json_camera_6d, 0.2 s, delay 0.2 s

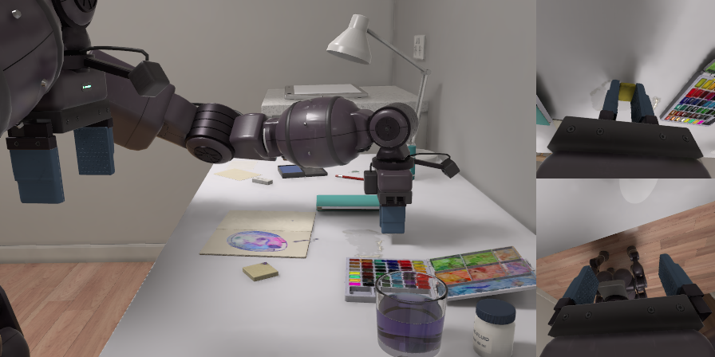R -195 -3 526, 3 97 25, -16 25 -95, 94. L 217 79 928, 4 97 25, -11 25 -96, 21. Camera 1005, -3 -97 -26
{"right": {"position": [-0.195, -0.003, 0.526], "rotation": [0.987, 0.009, -0.162, -0.159, 0.254, -0.954], "gripper": 0.094}, "left": {"position": [0.217, 0.079, 0.928], "rotation": [0.993, -0.013, -0.115, -0.108, 0.255, -0.961], "gripper": 0.021}}

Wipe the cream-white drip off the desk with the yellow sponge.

{"right": {"position": [-0.195, -0.003, 0.526], "rotation": [0.987, 0.009, -0.162, -0.159, 0.254, -0.954], "gripper": 0.094}, "left": {"position": [0.206, 0.097, 0.877], "rotation": [0.993, -0.015, -0.116, -0.108, 0.247, -0.963], "gripper": 0.021}}
